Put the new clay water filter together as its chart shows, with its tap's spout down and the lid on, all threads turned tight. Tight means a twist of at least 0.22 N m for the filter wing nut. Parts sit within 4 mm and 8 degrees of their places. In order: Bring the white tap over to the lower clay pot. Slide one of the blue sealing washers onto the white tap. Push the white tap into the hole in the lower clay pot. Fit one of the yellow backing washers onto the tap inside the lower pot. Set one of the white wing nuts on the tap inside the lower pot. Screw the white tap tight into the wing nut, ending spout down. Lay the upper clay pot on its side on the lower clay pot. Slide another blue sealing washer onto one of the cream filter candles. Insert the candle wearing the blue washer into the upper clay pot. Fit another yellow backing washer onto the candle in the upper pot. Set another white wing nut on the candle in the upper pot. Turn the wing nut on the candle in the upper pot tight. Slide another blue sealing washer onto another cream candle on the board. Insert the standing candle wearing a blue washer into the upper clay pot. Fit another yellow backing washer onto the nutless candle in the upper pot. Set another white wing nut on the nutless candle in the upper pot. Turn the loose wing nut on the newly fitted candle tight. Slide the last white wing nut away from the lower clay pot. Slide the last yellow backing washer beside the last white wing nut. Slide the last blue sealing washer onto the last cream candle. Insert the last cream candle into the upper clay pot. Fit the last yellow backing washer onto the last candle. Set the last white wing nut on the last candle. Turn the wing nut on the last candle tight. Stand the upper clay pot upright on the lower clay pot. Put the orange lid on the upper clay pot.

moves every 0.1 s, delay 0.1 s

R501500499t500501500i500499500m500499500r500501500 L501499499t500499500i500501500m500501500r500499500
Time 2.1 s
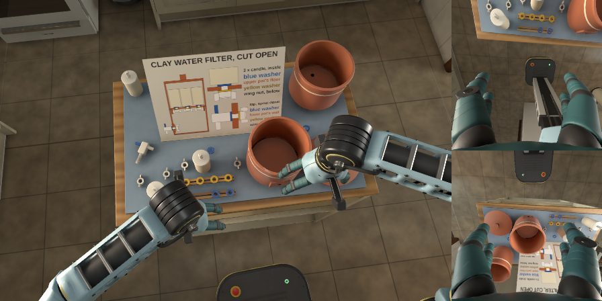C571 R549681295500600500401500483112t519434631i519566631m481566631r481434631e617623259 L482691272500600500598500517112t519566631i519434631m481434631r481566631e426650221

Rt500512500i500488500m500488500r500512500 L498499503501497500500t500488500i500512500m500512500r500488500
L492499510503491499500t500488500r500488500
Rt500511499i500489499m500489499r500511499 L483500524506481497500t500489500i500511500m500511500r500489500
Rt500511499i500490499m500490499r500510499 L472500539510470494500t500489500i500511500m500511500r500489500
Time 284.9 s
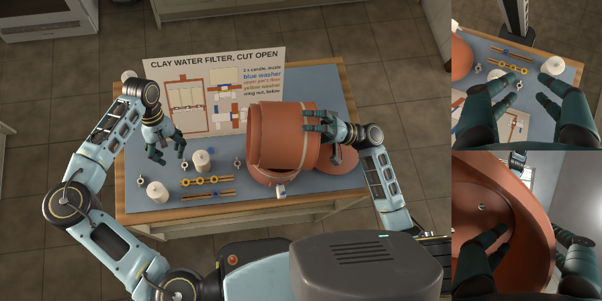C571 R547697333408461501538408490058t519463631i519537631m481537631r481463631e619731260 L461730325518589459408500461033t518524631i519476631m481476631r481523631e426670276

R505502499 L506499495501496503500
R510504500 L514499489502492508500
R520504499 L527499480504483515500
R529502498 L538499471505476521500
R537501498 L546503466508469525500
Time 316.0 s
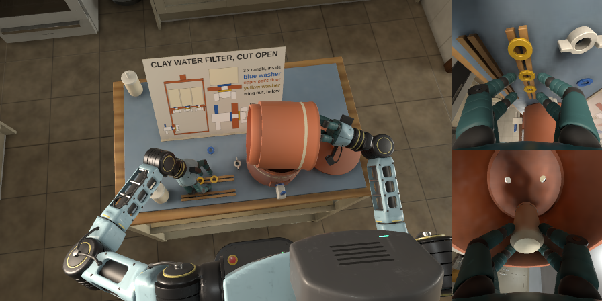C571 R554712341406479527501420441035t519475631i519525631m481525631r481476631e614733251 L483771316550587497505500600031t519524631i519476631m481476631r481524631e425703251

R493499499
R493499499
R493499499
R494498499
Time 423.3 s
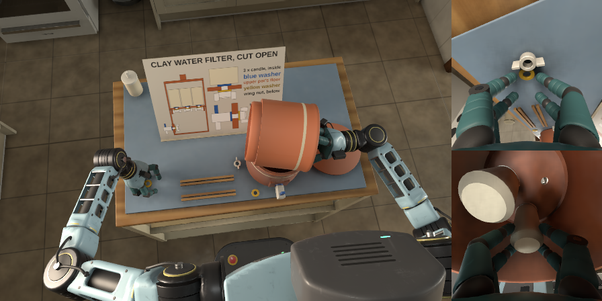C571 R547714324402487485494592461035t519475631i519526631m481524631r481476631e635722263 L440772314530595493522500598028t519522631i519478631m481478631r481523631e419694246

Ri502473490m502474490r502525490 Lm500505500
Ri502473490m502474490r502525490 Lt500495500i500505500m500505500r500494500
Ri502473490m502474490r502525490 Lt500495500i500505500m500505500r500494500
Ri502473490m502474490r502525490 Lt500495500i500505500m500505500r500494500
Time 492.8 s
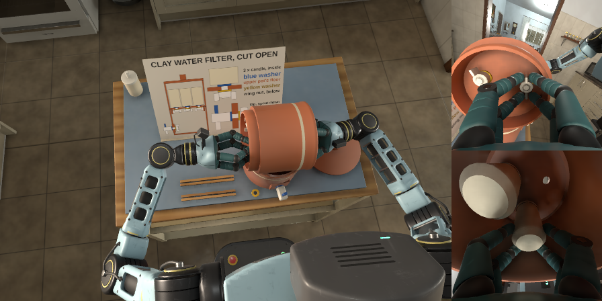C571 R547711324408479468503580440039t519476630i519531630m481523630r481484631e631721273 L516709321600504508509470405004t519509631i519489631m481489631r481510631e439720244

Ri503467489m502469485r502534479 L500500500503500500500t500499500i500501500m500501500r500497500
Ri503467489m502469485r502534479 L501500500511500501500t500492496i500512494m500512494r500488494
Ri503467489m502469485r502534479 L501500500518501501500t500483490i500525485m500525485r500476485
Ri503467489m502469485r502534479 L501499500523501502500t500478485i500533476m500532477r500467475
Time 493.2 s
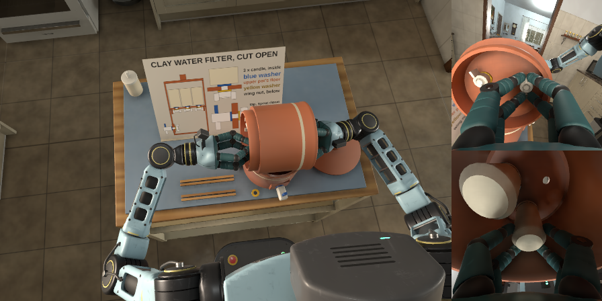C571 R547711324408479468503580440039t519476630i519531630m481523630r481484631e631721273 L516709321600504508509475403000t519506631i519491631m481493630r481508631e439720244

Ri502467489m502469485r502534478 L500499499525501502500t500480487i500533476m500530479r500466475
Ri502467489m502469485r502534478 L500499499526501502500
Ri502467489m502469485r502534478 L499499500526501502500i500532478m500529480r500467477
Ri502467489m502469485r502534478 L499499500526501502500
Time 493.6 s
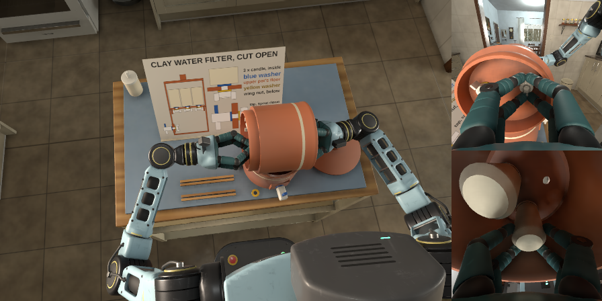C571 R547711324408479468503580440039t519476630i519531630m481523630r481484631e631721273 L516709321600504508508502400000t519505629i519491631m481494630r481508631e442722244

Ri502467489m502469485r502534478 L499499500526501502500
Ri502467489m502469485r502534478 L500499500526501502500t500481489i500533477
Ri502467489m502469485r502534478 L499499500526501502500
Ri502467489m502469485r502534478 L499499500527501502500
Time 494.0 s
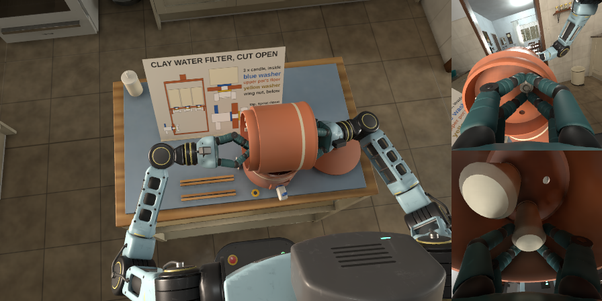C571 R547711324408479468503580440039t519476630i519531630m481523630r481484631e631721273 L516709321600504508507530405000t519505630i519492631m481494630r481508631e444723244

Ri502467489m502469485r502534478 L500499500527501502500
Ri502467489m502469485r502534478 L499499500526501502500
Ri502467489m502469485r502534478 L499499500526501502500
Ri502467489m502469485r502534478 L500499500527501502500m500526482r500465475
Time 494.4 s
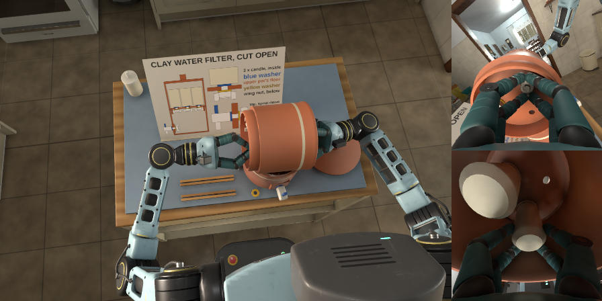C571 R547711324408480468503580440039t519475630i519531630m481523630r481484631e631721273 L516709321600504508505555417000t519504629i519491631m481496629r481510631e446725244

R500500500500500500500i502467489m502469485r502534478 L500500500499500500500
Ri502467489m502469485r502534478 Lt500484490i500535476m500523484
Rt500523492i502467489m502469485r502534478 L500500500
Ri502467489m502469485r502534478 Li500536475
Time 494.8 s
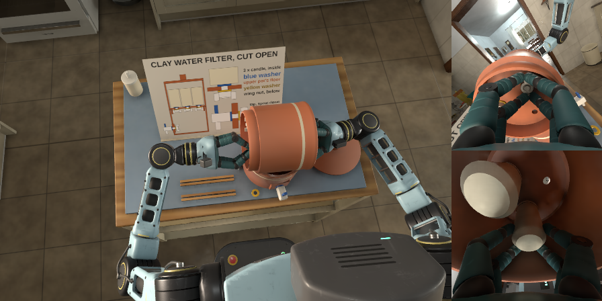C571 R547711324407481468504581441040t519475630i519531630m481523630r481484631e631721273 L516709321600504508504558419000t519504629i519490631m481497629r481511631e447725244

Ri502467489m502469485r502534478
Ri502467489m502469485r502534478
Ri502467489m502469485r502534478 L500500499503500500500t499483490i500534477
Ri502467489m502469485r502534478 L500500499505500500500
Ri502467489m502469485r502534478 L500500499508500500500
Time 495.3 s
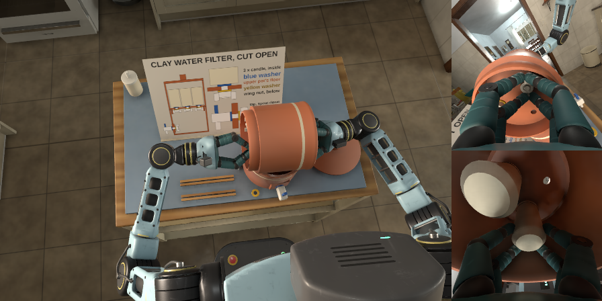C571 R547711324407481468504581441039t519476630i519531630m481523630r481484631e631721273 L516709321600504508504557418000t519504629i519490631m481497629r481510631e447725244

Ri502467489m502469485r502534478 L500500500509500501500
Ri502467489m502469485r502534478 L500500500510501501500
R500500500500500500500i502467489m502469485r502534478 L500500500499500500500t500485491i500535476r500463474
Ri502467489m502469485r502534478
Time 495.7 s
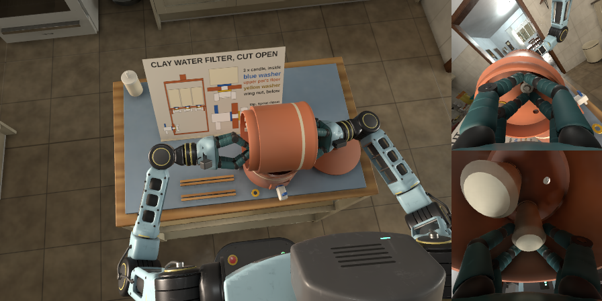C571 R547711324407481468504581441039t519476630i519531630m481523630r481484631e631721273 L516709321600504508504563423000t518503629i519489631m481497629r481511631e447725243

Ri502467489m502469485r502534478
Ri502467489m502469485r502534478
Ri502467489m502469485r502534478 Li500536475
Rt499517494i502474493m502476490r502527485 Lt500488494i500529483m500518489r500470482
Rt500506499i501491499m501492498r501510497 Lt500496498i500510496m500506497r500489496
Rt500499500i500501500m500501500r500499500 Lt500501500i500499500m500499500r500501500
Rt500497500i500503500m500503500r500497500 Lt500503500i500497500m500497500r500503500
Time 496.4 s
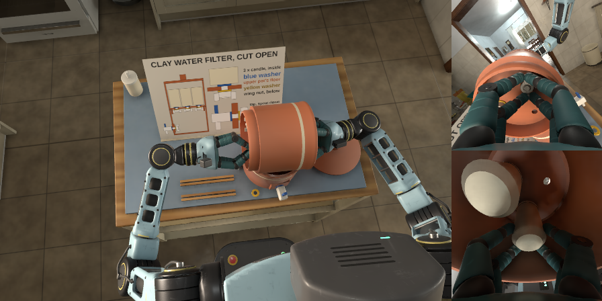C571 R547710324407482468504581442040t519475630i519532630m481523630r481484631e632721273 L516709321600504508504560420000t519504630i519489631m481496629r481511631e447725243

R500500499t500496500i500504500m500504500r500497499 Lt500505500i500495500m500495500r500505500
Rr500498499 Lt500519500i500483499m500480500r500516499
Ri500501500 Lt500524501i500478500m500474501r500523499
Rt500501500i500497500 Lt500520501i500486500m500479501r500515499
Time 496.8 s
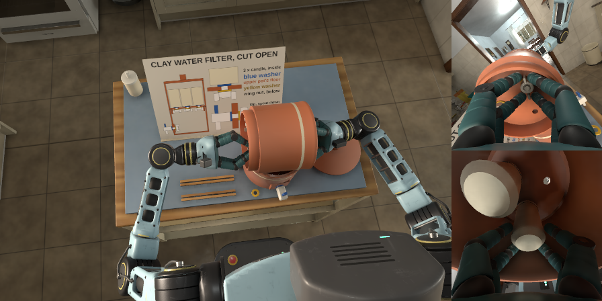C571 R547711324407481468504581441048t520471630i519535630m481527630r481479631e632721273 L516709321600504508504560420014t519512630i519482631m481489630r481518631e447725243

Rt500501500i500494500 Lt500515501r500506500
L501499496t500513501
Lt500512501
Lt500511501
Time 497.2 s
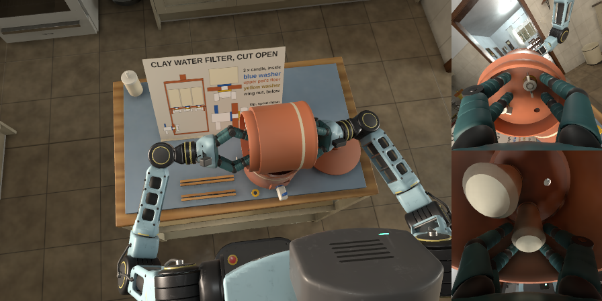C571 R547711325407481468504581441045t520471630i519532630m481528630r481479631e632721273 L516710322600504509505560420044t518528630i519468631m481469631r481532631e447725243

R501499498i500496500 L500499496
R505499498r500501500 L496499496
R511500499i500495499 L490499495501500500500t501507500
R525501502 L480501495504501502500
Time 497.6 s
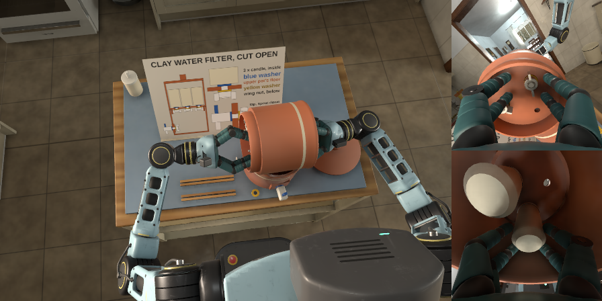C571 R547711325407481468504581441045t520471630i519532630m481528630r481479631e632721273 L516710322600504509505560420049t518533631i519468631m481468631r481532631e447725243

R539503505501500500500i500494499 L472504495508501506500
R549507509505500500500 L471511497517502512500t501503500
R550510513511501499500t500499500i500499500r500494500 L474518501525504518500t500495500
R540514516523502499500t499499500i500502501m500501500r500490500 L481524504533507523500t500494500
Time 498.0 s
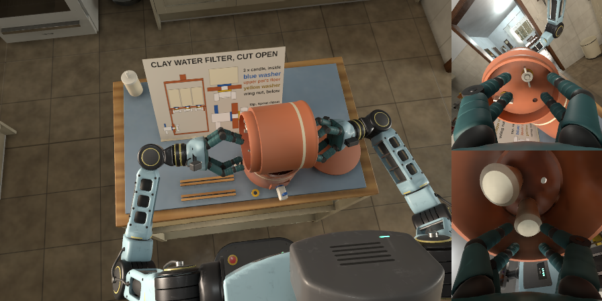C571 R557712326407481468503581442040t520471630i519528630m481528630r481479631e636719272 L508711320599508508501567426055t519539631i519468631m481468631r481532631e444724242

R528515517534502498500i500503501 L485528506537510526500t500495500
R516516517543502498500t499499501m500502501 L488529506539513528500t500497500
R509516516549501497500 L488529505539515529500
R505516515551499497500 L489529505538518529500
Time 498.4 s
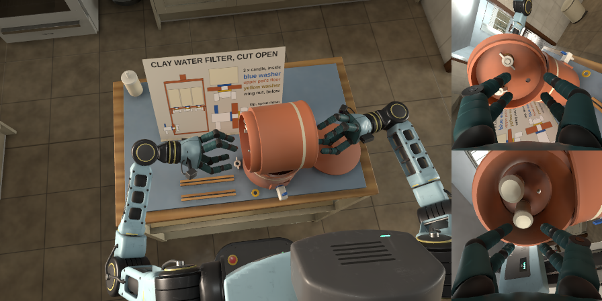C571 R568717331406493467504595470043t519470631i519529631m481529630r481470631e637717275 L503720322595531507475587457049t519533631i519468631m481468631r481532631e441721244

R504516515552497497500 L490530505537521528500
R504516516552494497500 L492530506535524528500
R504517516552492497500 L494531506533526528500
R504517516551490496500 L496531506531528528500
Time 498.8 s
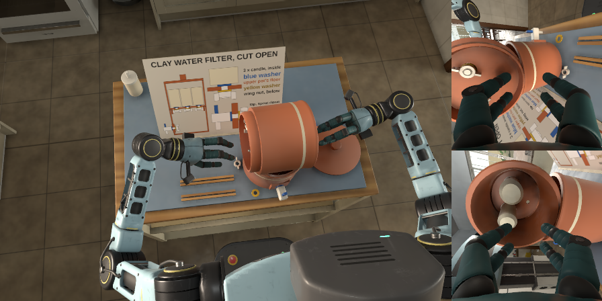C571 R570723337407515467506596526044t518470631i519530631m481530631r481469631e635715280 L499730324583556506444583503048t519532631i519468631m481468631r481532631e438718248

R504516515551488496500 L499532505529530528500
R504516515550485496500 L500532505527533528500
R504516515550483495500 L501532505525535528500
R504516516549481495500 L501532505523536527500
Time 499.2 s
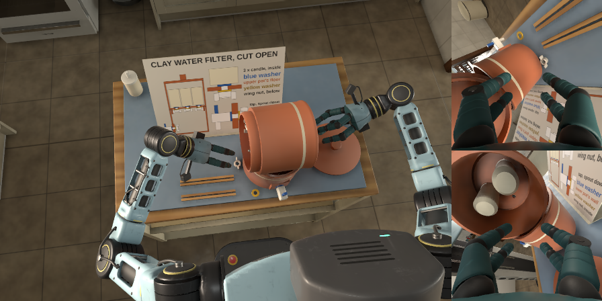C571 R571729342412537470503567574044t518470631i519530631m481530631r481469631e634714283 L498741326564577504431554548048t519532631i519468631m481468631r481532631e437716254

R503517516548479494500 L501532505520538527500
R503516515547477493500 L502532505517539527500
R503516515546475493500 L502532505514540526500
R504516515544474492500 L502531505511540525500
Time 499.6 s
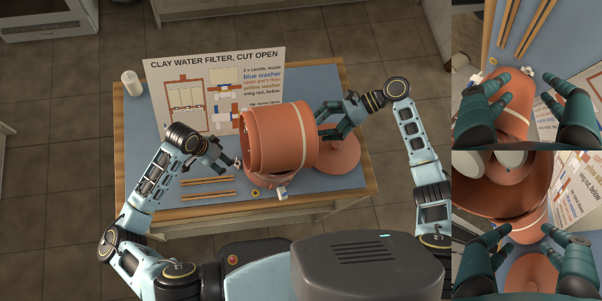C571 R572735348421557477486520597044t518470631i519530631m481530631r481469631e633712286 L498752328540592503448520583048t519532631i519468631m481468631r481532631e438714261

R504517515543472491500 L501529504509538523500
R503517515542471489500 L501523503506531519500
R503517515541469488500 L501516502504522514500
R503516514539467487500 L500508500502512508500
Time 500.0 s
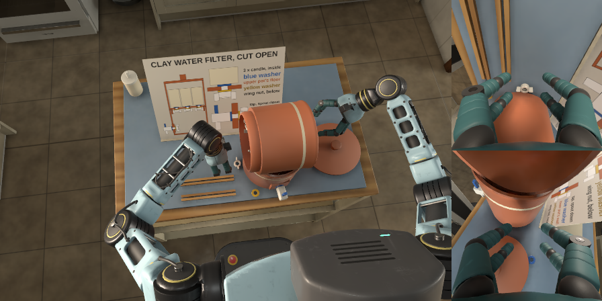C571 R574741353433573486457477587044t518470631i519530631m481530631r481469631e633710288 L498762330516599501485501599048t519532631i519468631m481468631r481532631e443713269

R503517514537466486500 L500504499
R503516514536465485500
R502517515535464484500 L500500499
R503517515533463483500 L500499499500500500500
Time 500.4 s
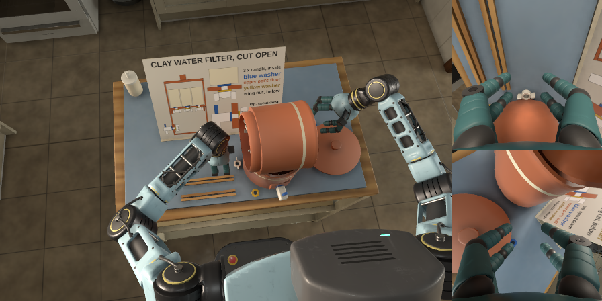C571 R575747358448585498425456550044t518470631i519530631m481530631r481469631e634709289 L498765330509600502496499600048t519532631i519468631m481468631r481532631e444712271

R503517515531463481500
R503517514529462479500
R502517514528462478500
R502517514525462478500
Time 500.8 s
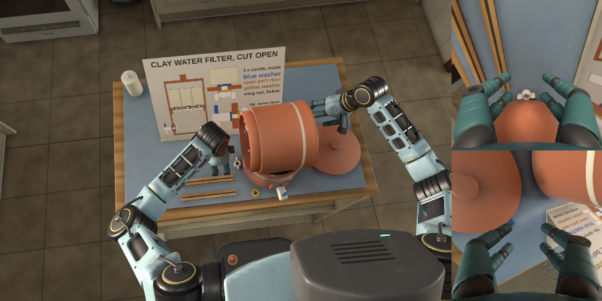C571 R577753364464593511407464499044t518470631i519530631m481530631r481469631e633708291 L498765330509600501496499600048t519532631i519468631m481468631r481532631e444712271

R502516513522465478500
R502513510517472481500
R502509507512479486500
R501505503507488491500
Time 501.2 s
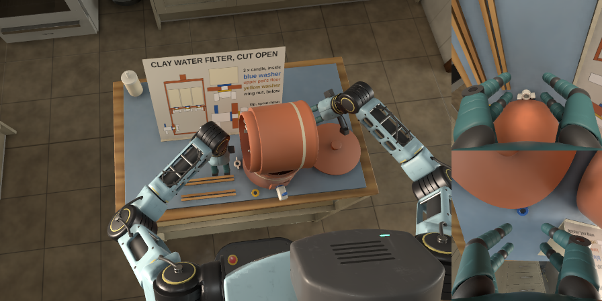C571 R578759369480595524410492456044t518470631i519530631m481530631r481469631e633706292 L498765330509600501496499600048t519532631i519468631m481468631r481532631e444712271

R501501501504494496500
hold
hold
hold
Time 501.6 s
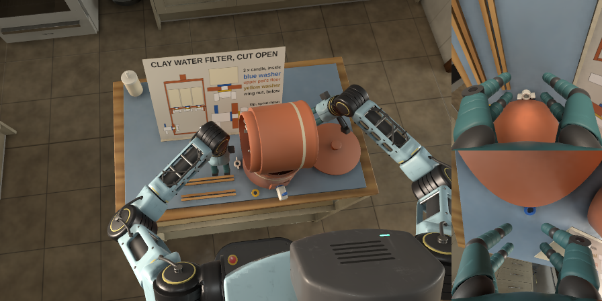C571 R578760370484595528416502446044t518470631i519530631m481530631r481469631e633706293 L498765330509600501496499600048t519532631i519468631m481468631r481532631e444712271

L505503499
L510506499
L517510499
L520512500499500500500
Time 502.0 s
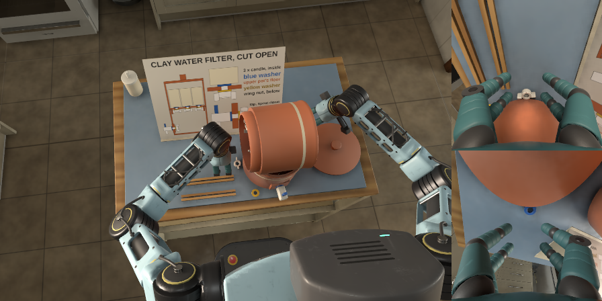C571 R578760370484595528416502446044t518470631i519530631m481530631r481469631e633706293 L500766330509600501496499600048t519532631i519468631m481468631r481532631e445713271

L519513500
L514514500
L509512499
L505509499
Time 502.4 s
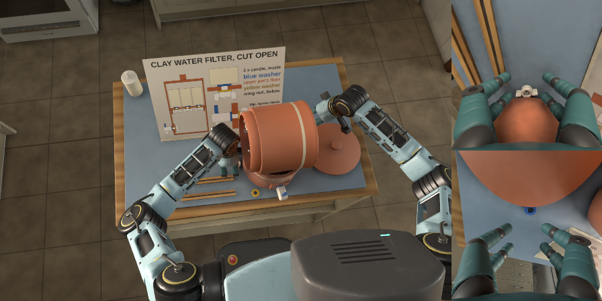C571 R578760370484595528416502446044t518470631i519530631m481530631r481469631e633706293 L505770331509600500496500600048t519532631i519468631m481468631r481532631e449715273

L503505499
hold
hold
hold
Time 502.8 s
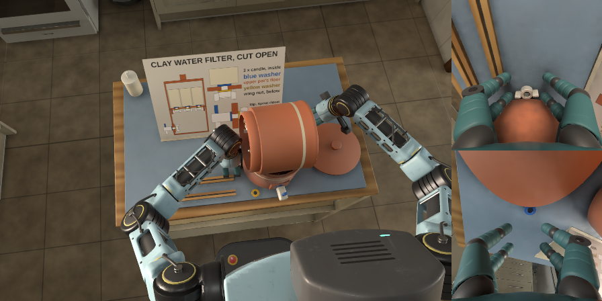C571 R578760370484595528416502446044t518470631i519530631m481530631r481469631e633706293 L506772331509600500496500600048t519532631i519468631m481468631r481532631e451715273

Lt500495500i500505500m500505500r500495500
hold
Li500505500m500505500
Lt500496499i500506499m500506499r500494499
Lt500493498i500512497m500512497r500487497
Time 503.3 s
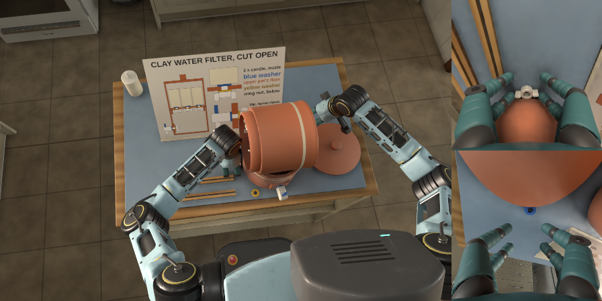C571 R578760370484595528416502446044t518470631i519530631m481530631r481469631e633706293 L506772331509600500496500600039t519527631i519473631m481472631r481528631e451715273

Lt499500500i500500501m500501500r500498500
Lt500502501i500497501
Lm500501500
Lm500502500
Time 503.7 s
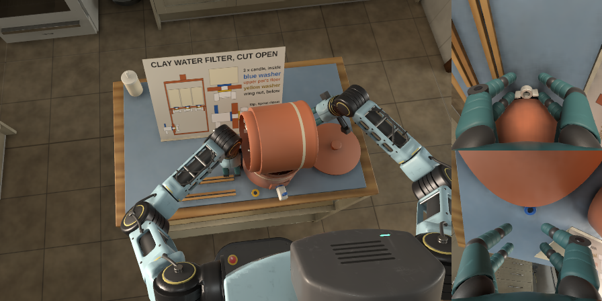C571 R578760370484595528416502446044t518470631i519530631m481530631r481469631e633706293 L506772331509600500496500600034t519526631i519475631m481472631r481528631e451715273

Lm500503500
Li500499500r500498499
hold
Lm500503500
Lr500497499
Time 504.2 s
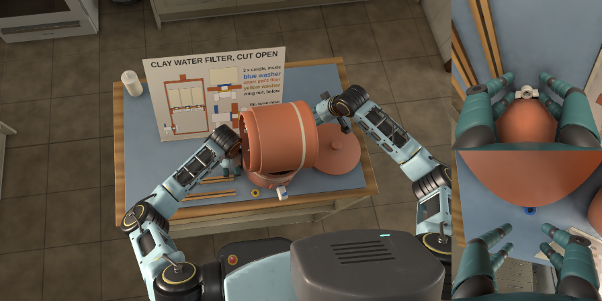C571 R578760370484595528416502446044t518470631i519530631m481530631r481469631e633706293 L506772331509600500496500600036t519526631i519474631m481472631r481528631e451715273

Lm500504500
L499499499
Lm500504499r500497500
hold
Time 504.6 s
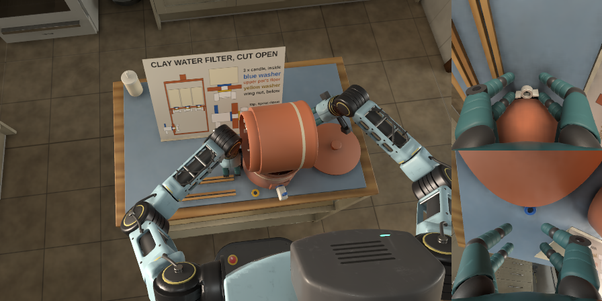C571 R578760370484595528416502446044t518470631i519530631m481530631r481469631e633706293 L506772331509600500496500600037t519526631i519474631m481473632r481528631e451715273

L499500499m500504499r500496500
hold
Lm500504499
Lr500495499
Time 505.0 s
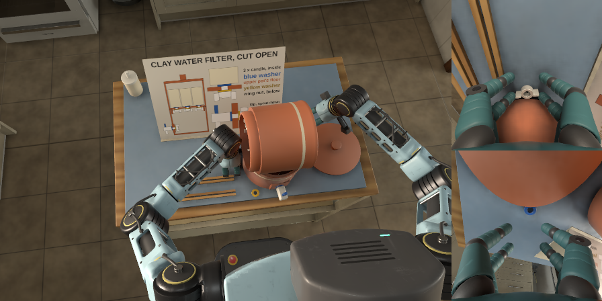C571 R578760370484595528416502446044t518470631i519530631m481530631r481469631e633706293 L506772331509600500496500600037t519526631i519474631m481473631r481528631e451715273

hold
L497499500
L494498500r500495499
L489498502500502500500r500494499
L483498504500505500500
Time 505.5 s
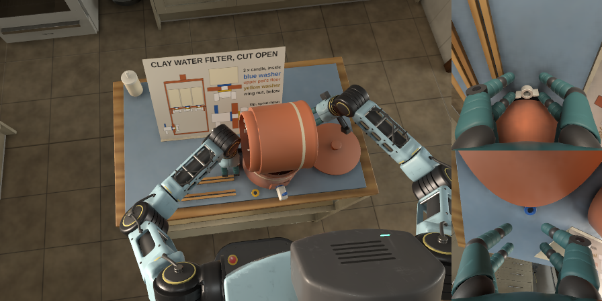C571 R578760370484595528416502446044t518470631i519530631m481530631r481469631e633706293 L505772331509600500496500600037t519526631i519474631m481473631r481528631e450715273

L478498506500509500500
L474499507500512500500
L473499506500517500500
L473499505500521500500
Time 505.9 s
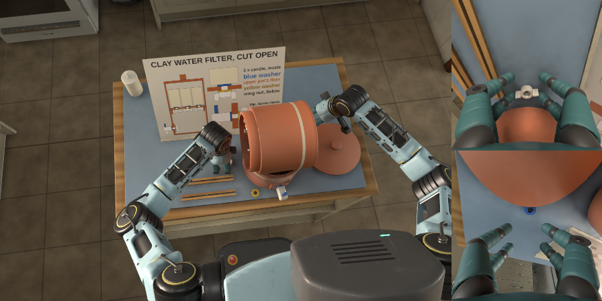C571 R578760370484595528416502446044t518470631i519530631m481530631r481469631e633706293 L498772333509600499506500600037t519526631i519474631m481473631r481527631e447713273

L473499504501524501500m500505499r500494499
L475499504501527501500
L475500504501528501500m500505498
L479499504500528500500e484473512
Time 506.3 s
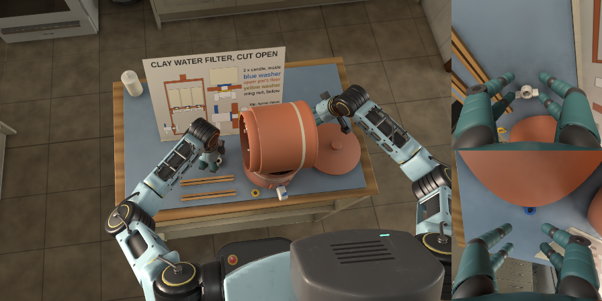C571 R578760370484595528416502446044t518470631i519530631m481530631r481469631e633706293 L490772335508600498532500595037t519526631i519474631m481473631r481527631e443710273

L485499503500524500500e480453523
L491499501500518499500m500506499e481435533
L496499499500513499500e490420540
R500500499 L488499498500507501500e499418538
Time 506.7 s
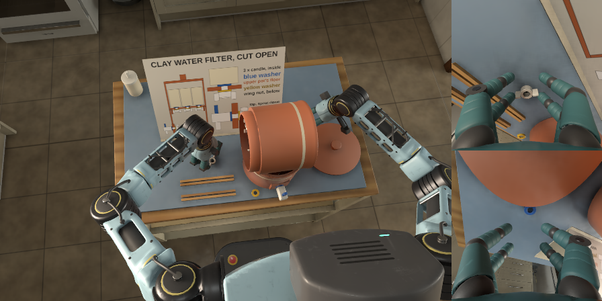C571 R578760370484595528416502446044t518470631i519530631m481530631r481469631e633706293 L486772336507600496556499583037t519526631i519474631m481473631r481527631e438698278

L484498499e502439525
Le503466513
hold
Lm500506500
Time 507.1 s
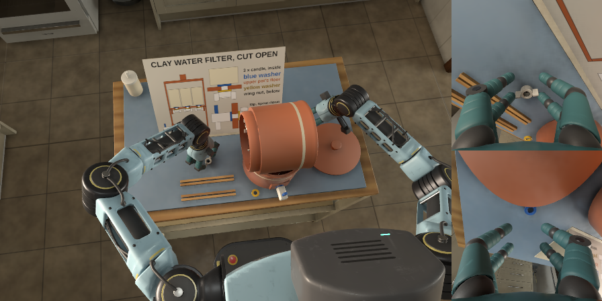C571 R578760370484595528416502446044t518470631i519530631m481530631r481469631e633706293 L483772336506600496560500580037t519526631i519474631m481473631r481527631e437678287

Lm500507500
hold
Lm500499500r500502500
Lm500495500r500504500
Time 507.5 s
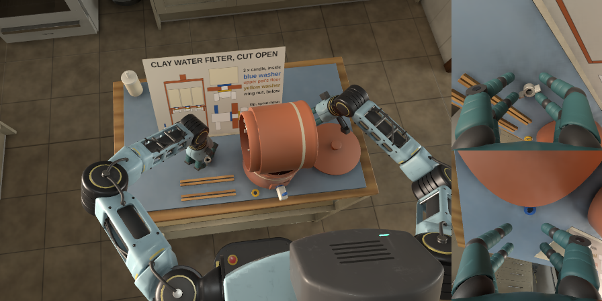C571 R578760370484595528416502446044t518470631i519530631m481530631r481469631e633706293 L482772336506600496559500580037t519526631i519474631m481479631r481522630e437677288

R500499499 L500499498r500504501
L500497498
L500494499
L501489498500498499500
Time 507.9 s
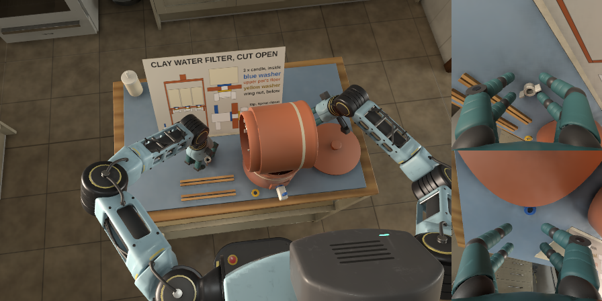C571 R578760370484595528416502446044t518470631i519530631m481530631r481469631e633706293 L482771336506600496559500580037t519526631i519474631m481474631r481526631e437677288

L502483497500493498500
L503480494500485496500
L505480490499474493500
L508483486498464491500
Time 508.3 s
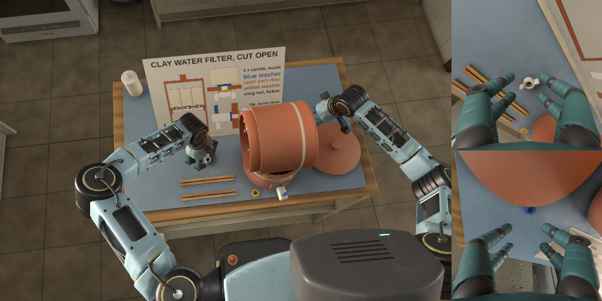C571 R578760370484595528416502446044t518470631i519530631m481530631r481469631e633706293 L483766335509600497552498586037t519526631i519474631m481474631r481526631e435675286

L510486483496457488500e482497481
L511488482495453486500e481498478
L511489481493452485500e483499479
L512490481490451484500
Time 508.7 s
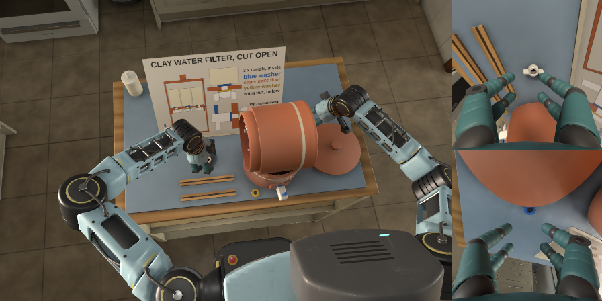C571 R578760370484595528416502446044t518470631i519530631m481530631r481469631e633706293 L486762330522597501507498600037t519526631i519474631m481474631r481526631e429673280

L512490481488452484500
L512490481486452483500
L512489481485453483500
L512490481483454482500
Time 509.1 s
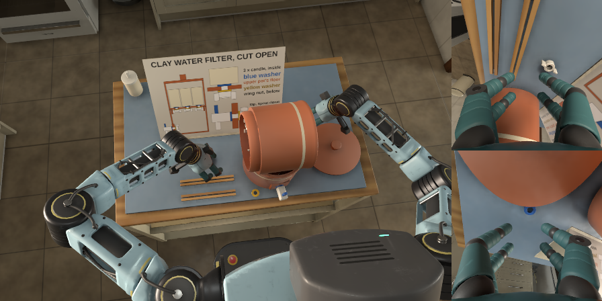C571 R578760370484595528416502446044t518470631i519530631m481530631r481469631e633706293 L490759324538592505456514589037t519526631i519474631m481474631r481526631e423674272

L513491482481455481500e490501480
L514494483479456481500
L516498485477458480500
L517502486476459480500
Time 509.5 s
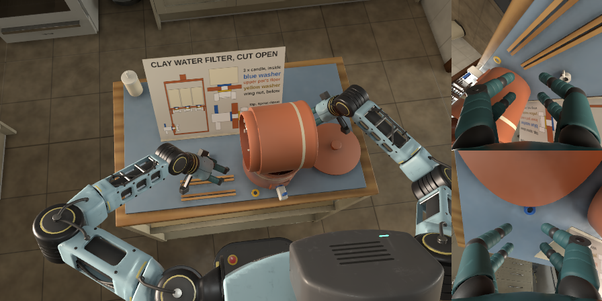C571 R578760370484595528416502446044t518470631i519530631m481530631r481469631e633706293 L495756319552585509425541551037t519526631i519474631m481474631r481526631e419674265

L519505487474460479500
L519506487473461479500
L519507487471462479500
L520507488470464478500
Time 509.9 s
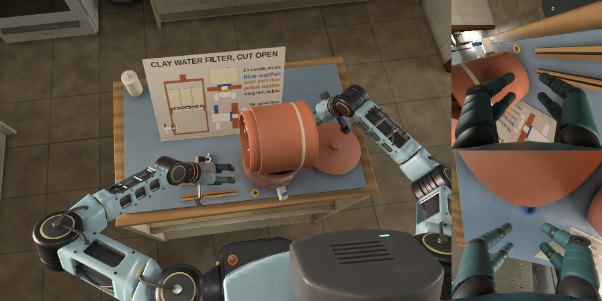C571 R578760370484595528416502446044t518470631i519530631m481530631r481469631e632706293 L501757315566574513425566501037t519526631i519474631m481474631r481526631e418677261

L520508488468465478500
L520508488467467477500e503517497
L520507488466469477500
L520507488465470477500
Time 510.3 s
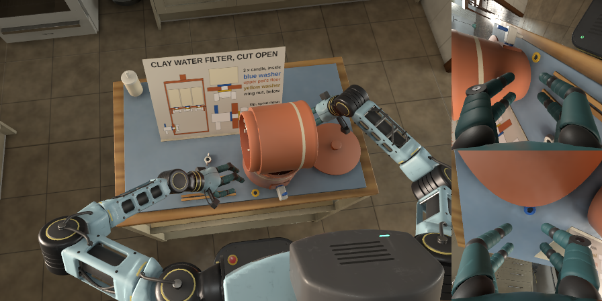C571 R578760370484595528416502446044t518470631i519530631m481530631r481469631e632706293 L508759312577562516452573450037t519526631i519474631m481474631r481526631e419682260

L520507488464472476500e505530486
L520507488463474476500e507536480
L520508488462476475500e510540476
L519507489462478475500e512540475
